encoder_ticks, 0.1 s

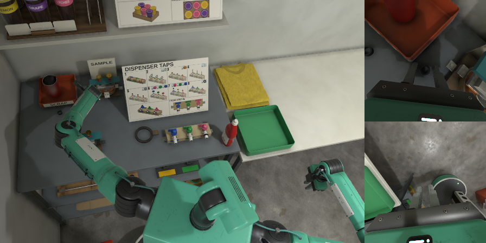R joints 68 85 -75 116 -94 85 -77, 452 -477 168, -1 0 -100, -95 -30 0, 17. L joints 69 63 -96 55 -121 49 76, 636 777 16, 25 51 -82, 90 -44 0, 40. Torso joints 725. Base. Camera -205 86 1453, 53 6 -85, 28 -96 10
2826,3018,1198,3363,978,3016,1171,17,2829,2766,954,2674,671,2601,2916,40,725,0,0,2048

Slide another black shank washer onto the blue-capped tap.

2826,3018,1198,3363,978,3016,1171,17,2827,2769,956,2676,672,2594,2919,15,725,0,0,2048
